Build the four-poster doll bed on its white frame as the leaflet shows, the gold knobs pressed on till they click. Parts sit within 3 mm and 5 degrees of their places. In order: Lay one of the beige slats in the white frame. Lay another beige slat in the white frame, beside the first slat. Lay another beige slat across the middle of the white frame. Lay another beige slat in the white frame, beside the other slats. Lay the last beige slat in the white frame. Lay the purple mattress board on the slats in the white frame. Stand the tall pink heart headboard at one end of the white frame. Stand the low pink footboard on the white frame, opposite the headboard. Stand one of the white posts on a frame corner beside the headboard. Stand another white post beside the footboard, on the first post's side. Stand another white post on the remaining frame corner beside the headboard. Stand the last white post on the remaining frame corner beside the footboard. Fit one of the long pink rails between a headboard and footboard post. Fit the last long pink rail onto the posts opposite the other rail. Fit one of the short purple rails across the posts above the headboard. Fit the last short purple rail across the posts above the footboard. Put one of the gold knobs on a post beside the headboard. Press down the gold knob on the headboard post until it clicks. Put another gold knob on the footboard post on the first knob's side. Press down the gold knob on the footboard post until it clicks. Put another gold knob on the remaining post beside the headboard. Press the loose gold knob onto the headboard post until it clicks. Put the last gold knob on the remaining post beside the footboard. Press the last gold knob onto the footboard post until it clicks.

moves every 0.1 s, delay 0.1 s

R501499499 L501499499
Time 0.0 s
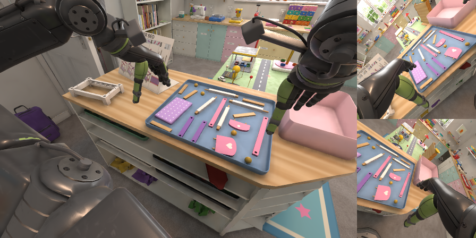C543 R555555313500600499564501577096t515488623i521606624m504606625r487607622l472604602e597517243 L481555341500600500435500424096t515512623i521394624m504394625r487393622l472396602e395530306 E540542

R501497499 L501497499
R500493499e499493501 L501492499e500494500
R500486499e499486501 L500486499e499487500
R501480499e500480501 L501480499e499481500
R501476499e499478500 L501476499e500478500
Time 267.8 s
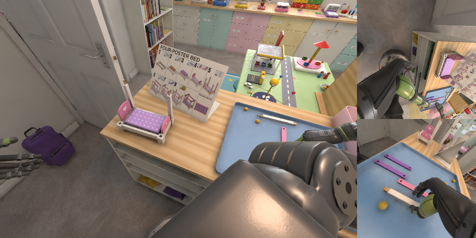C550 R632644323492598483409500542029t515525624i524568626m506568625r490540566l479539559e611585271 L393592303591518538522403494096t515512623i521394624m504394625r487393622l472396602e376531214 E463549

R499509499
R499510499
R499509499
R499507500
R500505500
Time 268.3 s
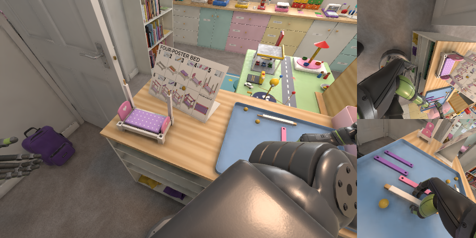C550 R632649323492598482410500543029t515525624i524568626m506568625r490540566l479539559e610587273 L393592303591518538522403494096t515512623i521394624m504394625r487393622l472396602e376531214 E463549

R500502499
Rm500500501
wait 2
R500500499
R500499499t500505500i500493499m500496501
hold
Ri500493499m500495500
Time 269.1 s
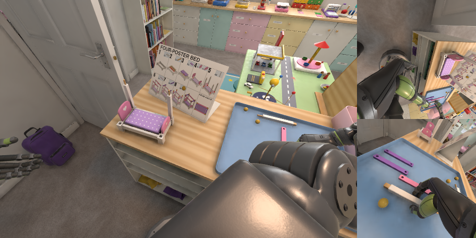C550 R632649323492598483409500542024t515527624i524565626m507566626r490540566l479539559e610587273 L393592303591518538522403494096t515512623i521394624m504394625r487393622l472396602e376531214 E463549

Rt500504500i500495500m500494500
Rt500504500i500496500m500494500
Rt500499500i500501500m500495500
Rt500501500i499499500m500499500
Rt501506499i499497499m499498499r500500499
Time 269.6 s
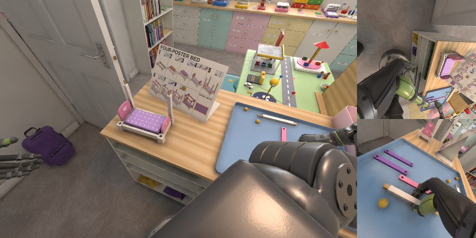C550 R632649323492598483409500542016t515529625i524561625m507560626r490540566l479539559e610587273 L393592303591518538521403494096t515512623i521394624m504394625r487393622l472396602e376531214 E463549

Rt501511498i499495499m499497499r500500497l500500497
Rt501510498l501500497
Ri499495499m500496499r500500497
Rm500496498r500500497l501501498
R499499499l500500498
R499493499r500500497l500500498
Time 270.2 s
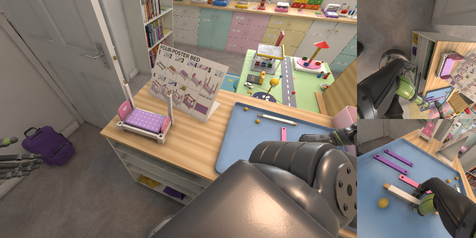C550 R632649323492598483409500542014t515531625i524560626m506560625r490540562l479540556e610587273 L393592303591518538522403494096t515512623i521394624m504394625r487393622l472396602e376531214 E463549

R500485499r500500497l500500498
R500477499
R499474499e506488492
R499482499r500501498l500501498e504491494
hold
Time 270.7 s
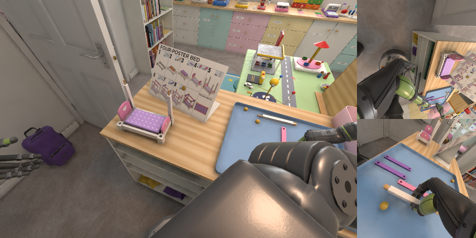C550 R632640323492598483409500542014t515531625i523560626m506560625r490540559l479540553e612584270 L392592303591518538522403494096t515512623i521394624m504394625r487393622l472396602e376531214 E463549

hold
hold
R499489500t500509497r500502499l500501500
R498478500
R493468501
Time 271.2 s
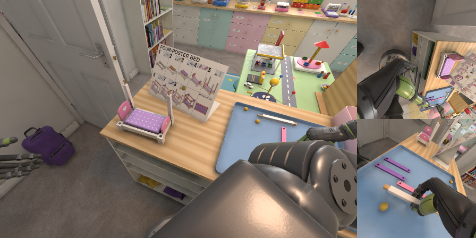C550 R632637323492598483409500542014t515531625i523560626m506560625r490542557l478541552e612583269 L392592303591518538522403494096t515512623i521394624m504394625r487393622l472396602e376531213 E463549

R487462503501500501500
R478460507
R468462511501500502500
R460469514501499503500
R455476516501499504500e498504500
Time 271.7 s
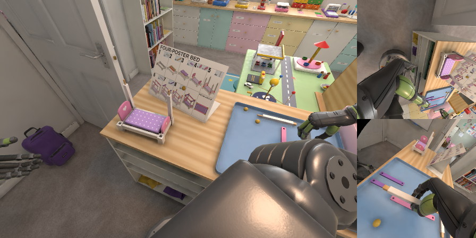C549 R620617327490598484409498542014t514531624i523560626m506560625r490543557l478542552e613580265 L392592303591518538522403494096t515512623i521394624m504394625r487393622l472396602e376531214 E463549

R452482517502499505500e497506502
R451486517502499506500e496509504
R451488517503499506500e496511507
R450489517503499506500e496510509
R450489517503499507500e496509511
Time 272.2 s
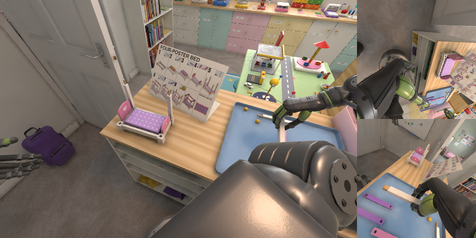C550 R594609337482598487409488540014t514531624i523560626m506560625r490543557l478542552e612584266 L393592303591518538522403494096t515512623i521394624m504394625r487393622l472396602e376531214 E463549

R450488517503499507500e496508513
R451488517503499507500e496507515
R451489517503499507500e496505517
R451489517503500507500
R451489517504500506500
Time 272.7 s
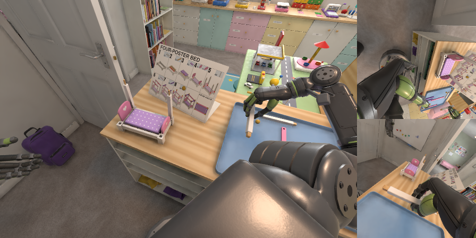C550 R567603346470595491410476537014t514531624i523560626m506560625r490543557l478542552e610587274 L393592303591518538522403494096t515512623i521394624m504394625r487393622l472396602e376531214 E463549

R451489517504499506500
R450488518503499507500
R451488518503499507500e496495526
R451489517504499506500e497491527
R451489517504499506500e496490528
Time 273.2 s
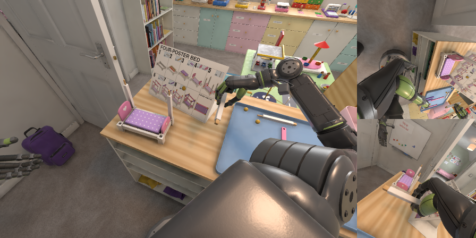C550 R537597357459591496413463533014t514531624i523560626m506560625r490543557l478542552e608586290 L393592303591518538522403494096t515512623i521394624m504394625r487393622l472396602e376531213 E463549

R451489517504500507500
R452488518504500507500
R451489517503499507500
R450489517503499507500e491472535
R453490516504500506500
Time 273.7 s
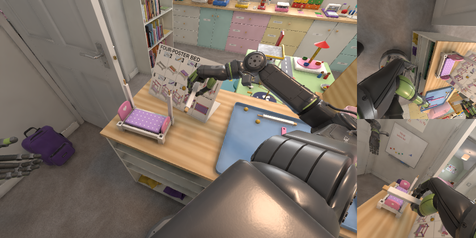C550 R512591366449586498417452529014t514531624i523559626m506560625r490543557l478542552e604579305 L393592302591518538522403494096t515512623i521394624m504394625r487393622l472396602e376531213 E463549

R464492511505501503500
R475495507505502501500t502508498i499494498m500496499
R481496504505502500500
R482496504506502499500e492490512
R481497503510503495500e491499511
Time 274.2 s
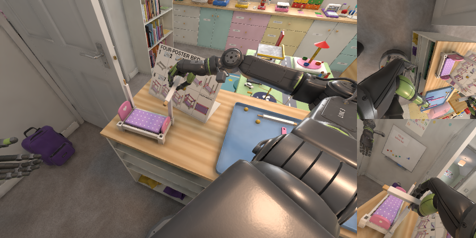C550 R495588371447585505419448526014t514531624i523559626m506560626r490543557l478542552e600564318 L393592302591518538521403494096t515512623i521394624m504394625r487393622l472396602e376531213 E463549

R478497501513505492500e488506512
R477497499515506490500
R476495499515506490500
R476496499515506490500
R476497498515506489500
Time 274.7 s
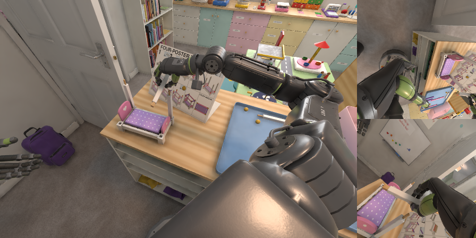C550 R481587372465588532412457521014t515530624i523559626m506560626r490543557l478542552e589571327 L393592302591518538521403494096t515512623i521394624m504394625r487393622l472396602e376531213 E463549

R476498497516506489500
R475498497516506490500
R475498496515505490500
R476499495515505489500
R476500494515506489500
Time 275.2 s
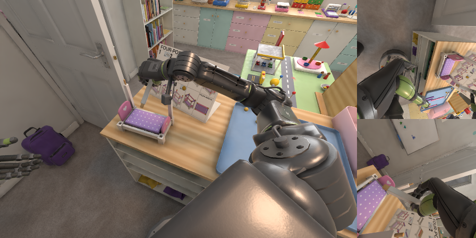C550 R470587372485581556407469520014t515530624i523559626m506560626r490543557l478542552e573581334 L393592302591518538521403494096t515512623i521394624m504394625r487393622l472396602e376531213 E463549

R476500493515505490500
R476501493515505490500
R476502493515505489500
R475502492515505489500
R473502492515505490500
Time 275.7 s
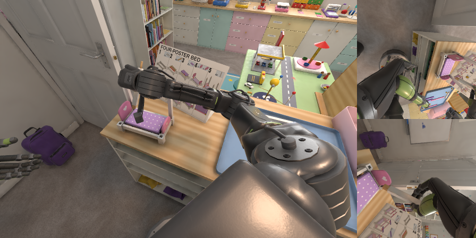C550 R457588369507564577404482523014t515530624i523559626m506560626r490543557l478542552e549588338 L393592302591518538521403494096t515512623i521394624m504394625r487393622l472396602e377531213 E463549

R471504492515506490500
R469507491515506490500
R466511490515505490500
R464516490514505489500e455501488
R465525490513504490500e458503484
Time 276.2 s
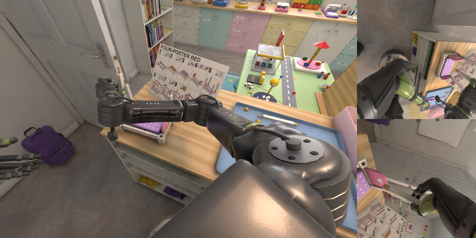C550 R440592365526537589405494530014t515530624i523559626m506560626r490543557l478542552e524590335 L393592302591518538521403494096t515512623i521394624m504394625r487393622l472396602e377531213 E463549

R467535491512503492500e463505482
R477540494509502495500e474507483
R488538497505501498500e485510486
R497530499501500499500
R501519499
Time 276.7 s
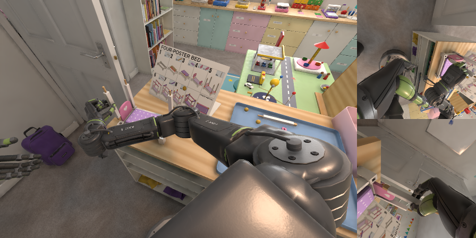C550 R427610362534518592406500535014t515530624i523559626m506560626r490543557l478542552e508593327 L393592302591517538521402494096t515512623i521394624m504394625r487393622l472396602e377530213 E463549

R501508500
hold
hold
hold
hold
R503499500
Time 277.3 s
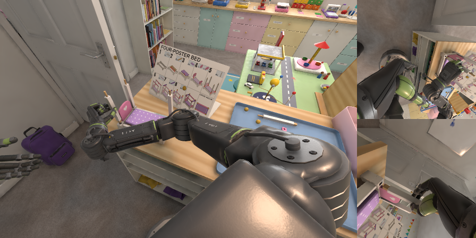C550 R427614362534519592406500535014t515530624i523559626m506560626r490543557l478542552e507595325 L393592302591517538521402494096t515512623i521394624m504394625r487393622l472396602e377531213 E463549

R504499500
hold
R503498500
hold
hold
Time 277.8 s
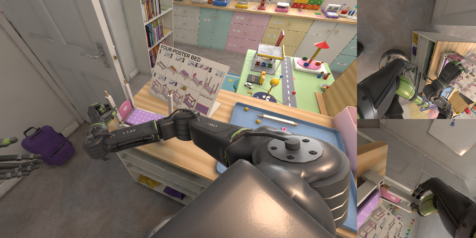C550 R427614362534519592406500534014t515530624i523559626m506560626r490543557l478542552e508595326 L393592302591517538521402494096t515512623i521394624m504394625r487393622l472396602e377530213 E463549

R499502501500499501500
R498504502499497501500
R499504501t500508498
hold
R501501499
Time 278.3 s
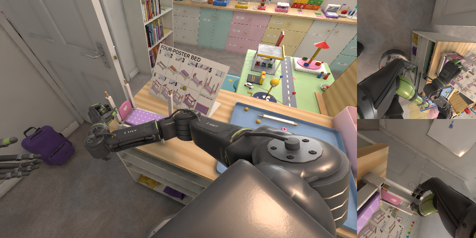C550 R427615363531520593405500532014t514530624i523559626m506560626r490543557l478542552e508596326 L393592302591517538521402494096t515512623i521394624m504394625r487393622l472396602e377531213 E463549

R501501499
R501502500
R501502500
R501502500
R502502500
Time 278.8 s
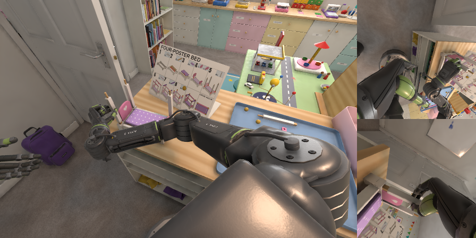C550 R426617363531520593405500532014t513530624i523559625m506560626r490543557l478542552e508596325 L393592302591517538521402494096t515512623i521394624m504394625r487393622l472396602e377531213 E463549

R502502500
hold
Rt504508498i500495498
hold
hold
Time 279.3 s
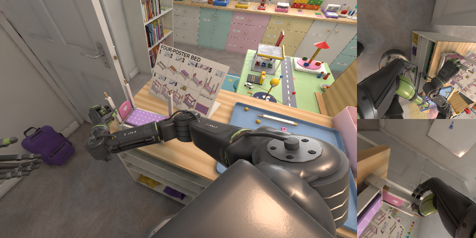C550 R426617363531520593405500532014t513530624i524559625m506560626r490543557l478542552e508596325 L393592302591517538521402494096t515512623i521394624m504394625r487393622l472396602e377531213 E463549

R502498500
R502496500
R502495500
R501494500
hold
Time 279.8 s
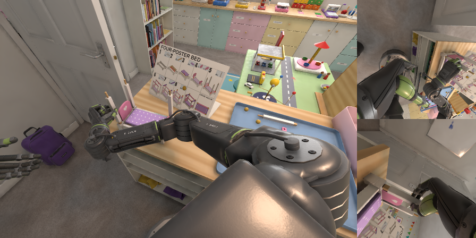C550 R426616363531520593405500532014t515530624i524559625m506559626r490543557l478542552e508596325 L393592302591517538521402494096t515512623i521394624m504394625r487393622l472396602e377531213 E463549

hold
hold
R502499500502500500500
R502500500
R502501499501500501500
R501502499
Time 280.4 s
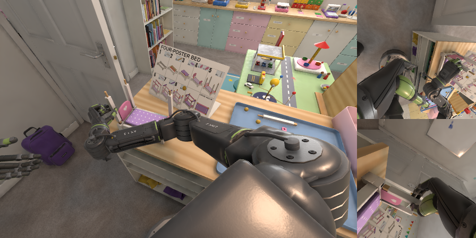C550 R426616363531519593405499532014t515530624i524559625m506559626r490543557l478542552e508596325 L393592302591517538521402494096t515512623i521394624m504394625r487393622l472396602e377530213 E463549

R501502500
R502502500
R502502500
R502502500
hold
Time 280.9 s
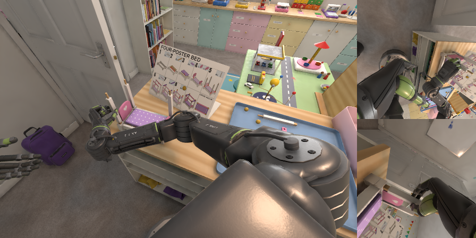C550 R426618363531519593405499532014t515530624i524559625m506559626r490543557l478542552e508597325 L393592302591517538521402494096t515512623i521394624m504394625r487393622l472396602e377530213 E463549

hold
hold
R501502499
R501504499501500500500
R501506500
R502505500
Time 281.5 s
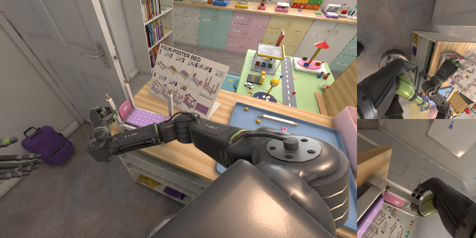C550 R426619363531518593405498532014t515530624i524559625m506559626r490543557l478542552e508597324 L393592302591517538521402494096t515512623i521394624m504394625r487393622l472396602e377531213 E463549

R502503499
R501501500t502506499i499497499
R501500500t500502500i500499500m500499500
Rt500499500i500501500m500501500
Rt500497500i500503500m500504500
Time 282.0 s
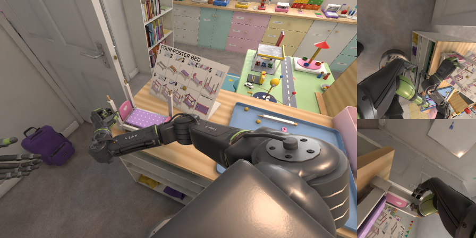C550 R426621363531518593405498532016t514529625i524559625m507560626r490543557l478542552e508598324 L393592302591517538521402494096t515512623i521394624m504394625r487393622l472396602e377531213 E463549

Rt500495500i500505500m500506500
Rt501494500i500508500m500508500r500499502l500500502
Rt500498500r500498506l501498505
Rr500498506l500499503
Rt500502500r500499503l501497504
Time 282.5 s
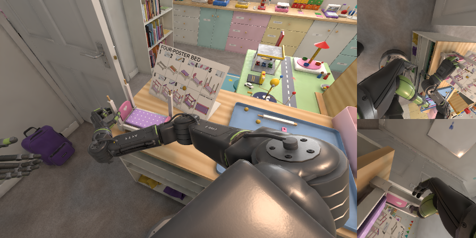C550 R426621363531518593405498532029t515524625i524567625m507568626r490541560l478540555e508598324 L393592302591517538521402494096t515512623i521394624m504394625r487393622l472396602e377531213 E463549

Rr500500502l501498503
Rr500500502
hold
Rr500500502l500501501
R501499499r500500502
R500498493l500501501
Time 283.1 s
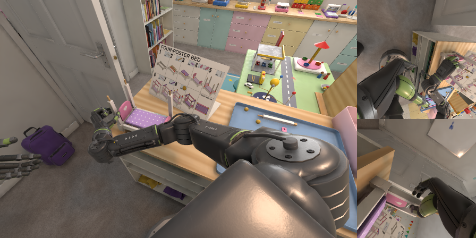C550 R426621363531518593405498532028t515525625i524568625m507569626r490541565l479539559e508598324 L393592302591517538521402494096t515512623i521394624m504394625r487393622l472396602e377531213 E463549

R500497485
R504496477
R510495472e501503497
R517496473e506504499
R521498476e509506500
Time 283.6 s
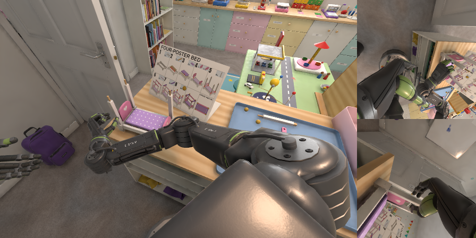C550 R428620352531518593405498532028t515525625i524568625m507569626r490541566l479539559e508600322 L393593302591517538521402494096t515512623i521394624m504394625r487393622l472396602e377531213 E463549

R519500482
R514499489
R508499495
hold
R501499500
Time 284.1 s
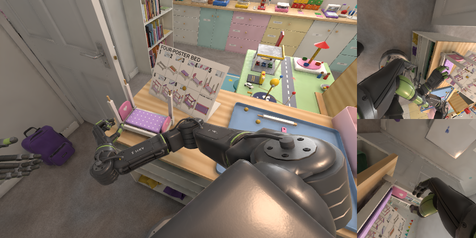C550 R435620346531518593405498532028t515525625i524568625m507569626r490541566l479539559e512602322 L393592302591517538521403494096t515512623i521394624m504394625r487393622l472396602e377531213 E463549

hold
hold
hold
B497497500
B488488501
B477478501
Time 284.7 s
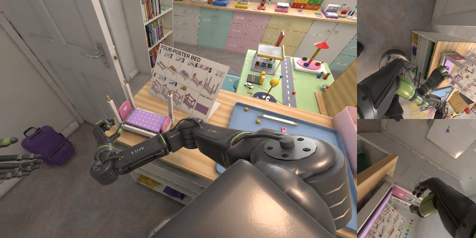C550 R435620346531518593405499532028t515525625i524568625m507569626r490541566l479539559e513602322 L393593302591517538521402494096t515512623i521394624m504394625r487393622l472396602e378531213 E463549

B471472502
B472472502
B480479501
hold
hold
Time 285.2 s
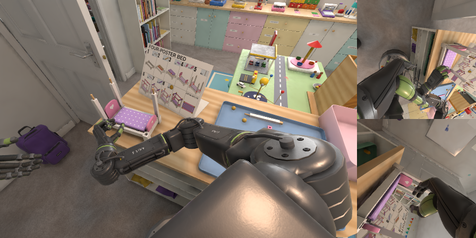C549 R434619346531518593405497532028t515525625i524568625m507569626r490541566l479539559e509602323 L393591302591518538522403494096t515512623i521394624m504394625r487393622l472396602e374530214 E463549

hold
hold
hold
hold
hold
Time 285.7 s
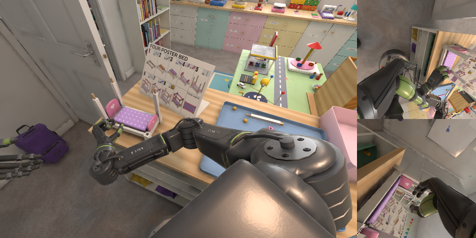C550 R436620345531518593405499532028t515525625i524568625m507569626r490541566l479539559e514602322 L394593302591517538521402494096t515512623i521394624m504394625r487393622l472396602e378531213 E463549

hold
hold
hold
R510500501t500506500i500495500m500494500 L502495500501500503500
R522500503 L504490501501500506500e501495496
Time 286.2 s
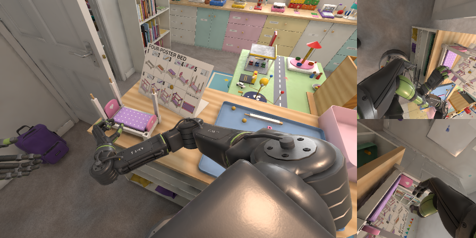C550 R435620346531518593405499532028t515525625i524568625m507569626r490541566l479539559e512602322 L393593302591517538521402494096t515512623i521394624m504394625r487393622l472396602e377531213 E463549

R533501506499502501500t500506500m500494500 L505486502502500509500e501494493
R540502508499503502500t500505500i499495500m500494500 L505484503502500512500e503488494
R546503509499505504500t500505500i500495500m500494500 L503483503502500513500e506482495
R551503510498508506500t500505500i500495500m500494500 L503484503503500512500
R552503510496511507500t500505500i500495500m500494500 L503487502502500509500
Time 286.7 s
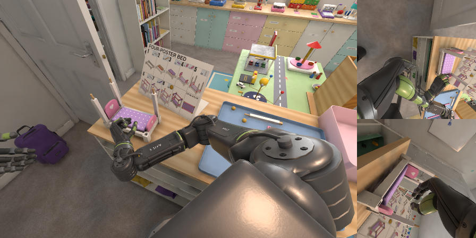C550 R455621349536521591407495537010t515534625i524560625m507558626r490541566l479539559e532604327 L394586304586534539540409490096t515512623i521394624m504394625r487393622l472396602e379523209 E463549

R551502510496513509500t500505500i500495500m500494500 L503490501501500507500
R550502510496514510500t500505500i500495500m500494499e539511489
R549501511495514510500t500505500i500494500e541518479
R549502511495515510500t500505498i499498499m500497498e539518475
R550502510495515510500t501514495i498494498m499494497r500500498l500500498e537515474
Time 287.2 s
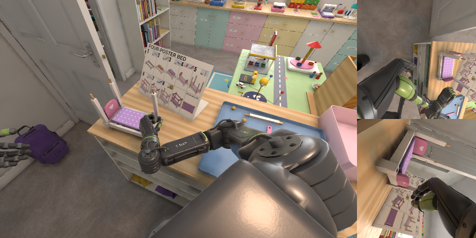C550 R480624354550535579419485557000t515540625i524553626m507551625r490541566l479539559e549608323 L394583304583540540548413488096t515512623i521394624m504394625r487393622l472396602e380520208 E463549

R550502510496514510500t502523490i497490495m498489494r500500497e535513472
R549502511496514510500t501515495i499493498m499493497l501500497e533507477
R550501511495515510500t500505498i500498499m501497499r500500497l501501497e532496487 L501498500
R550501511495515510500t500501499i500499499m502500500r500500497
R550502511495515510500t500502499i499499499l500500498
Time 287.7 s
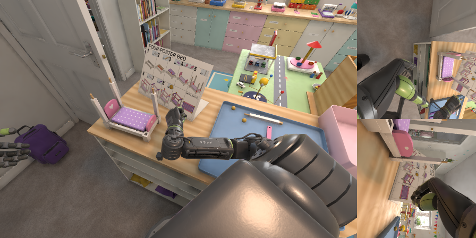C550 R508625360560553559442478578000t516545624i524552625m505549625r491540563l479540556e569612311 L394583304583540540548413488096t515512623i521394624m504394625r487393622l472396602e380520209 E463549

R550502511495515510500t500502499r499501498l500501498
R550502511496514510500m499499500l500500499
R550502510496514510500
R550501510495515510500l500500501e532474494
R551501511495515510500r500500501l500500501
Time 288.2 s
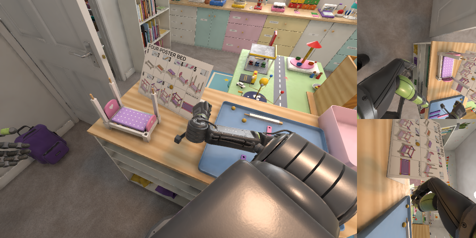C550 R536628365561570537470477593000t516543624i524553625m505550625r490541560l479540554e588602306 L394583304583540540548413488096t515512623i521394624m504394625r487393622l472396602e380520209 E463549

R551502511495515510500
R551502511495514510500
R551501511495514510500
R551501510495515510500
R551501510495515509500
